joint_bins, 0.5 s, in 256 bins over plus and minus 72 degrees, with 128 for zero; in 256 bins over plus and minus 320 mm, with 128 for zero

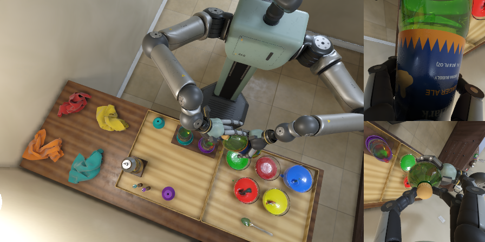R joints 115 31 -91 83 -70 46 35, 565 -25 429, -11 62 -77, -51 63 58, 23, tips 0 -20 145, 23 78 145, 0 20 145, -23 78 145. L joints 94 47 -79 115 -67 3 0, 547 68 285, 26 -50 -83, 94 34 9, 78, tips 0 54 143, 23 -43 148, 0 -41 147, -23 -40 147. Torso joints 809. Base. Camera 769 -135 1232, -25 -10 -96, -33 94 -1

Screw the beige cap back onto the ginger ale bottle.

127 129 129 129 128 128 232 16 128 128 128 128 128 128 128 128 128 128 128 128 128 128 128 128 128 128 128 128 128 128 128 128 128 128 128 128 128 128 128 128 128 128 128 128
